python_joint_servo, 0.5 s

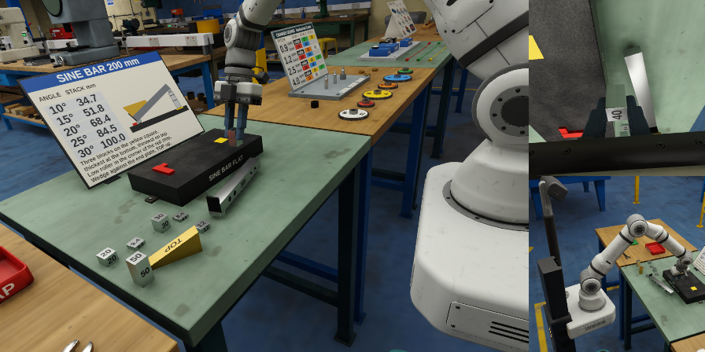R joints 17 34 99 25 53 -115, 598 -84 107, 5 34 -94, -99 14 0, 24. Torso joints 544. Base. Camera 174 554 389, 43 -77 -47, -89 -44 -10
arm.servo_j([0.297, 0.600, 1.729, 0.444, 0.924, -2.015])
arm.gripper.move(0.024)
torso.move(0.544)
base.move(0.000, 0.000, 0.000)

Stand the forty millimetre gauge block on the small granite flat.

arm.servo_j([0.354, 0.837, 1.278, 0.391, 1.142, -1.967])
arm.gripper.move(0.000)
